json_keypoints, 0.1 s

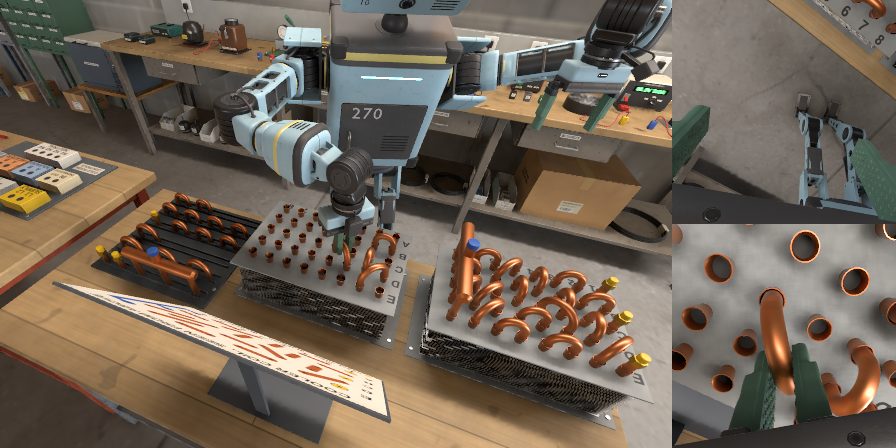R 538 -140 184, 1 0 -100, -39 92 0, 14. L 409 332 440, 0 0 -100, 0 -100 0, 110. Base. Camera 1027 -199 705, -74 6 -67, 4 100 5
{"right": {"points": [537.0, -140.1, 303.9, 544.5, -155.5, 183.9, 531.0, -124.0, 183.9]}, "left": {"points": [409.1, 331.3, 559.8, 408.9, 266.6, 439.6, 408.8, 396.6, 439.9]}, "base": [0.0, 0.0, 0.000]}

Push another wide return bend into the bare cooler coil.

{"right": {"points": [537.0, -140.2, 300.2, 547.4, -162.4, 180.2, 528.0, -117.1, 180.3]}, "left": {"points": [409.6, 331.2, 559.9, 409.3, 266.5, 439.8, 409.2, 396.5, 440.1]}, "base": [-0.1, -0.1, 0.000]}
